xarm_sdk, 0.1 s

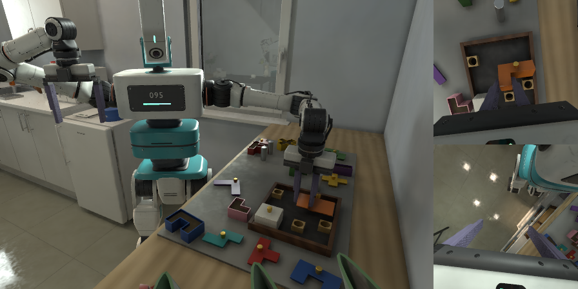R 284 -215 304, 0 0 -100, 0 100 0, 128. L 418 477 81, -10 5 -99, 49 87 -1, 32. Base. Camera 1077 215 537, -92 0 -38, 1 100 -1
right.set_servo_cartesian([284.4, -215.2, 303.8, 180.0, 0.0, 180.0])
right.set_gripper_position(850)
left.set_servo_cartesian([418.4, 476.9, 81.3, -179.7, -6.3, 150.7])
left.set_gripper_position(215)
base.move(0.0, 0.0, 0.0)

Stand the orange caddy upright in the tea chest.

right.set_servo_cartesian([284.3, -215.4, 303.7, 179.9, 0.0, 180.0])
left.set_servo_cartesian([427.9, 469.8, 72.5, -179.9, -20.2, 150.4])
left.set_gripper_position(0)
